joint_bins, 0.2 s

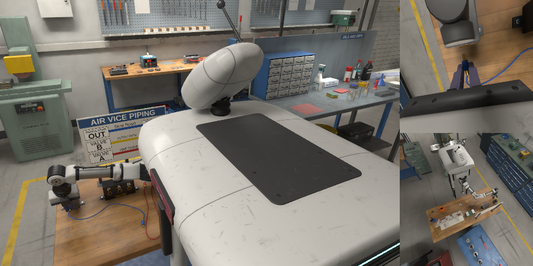R joints -15 72 -74 77 54 -99 84, 670 475 56, 24 0 -97, 2 -100 0, 12. Torso joints 683. Base. Camera -370 303 880, 81 -37 -46, -41 -91 0

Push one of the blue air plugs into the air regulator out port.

127 127 128 125 127 129 130 0 128 128 128 128
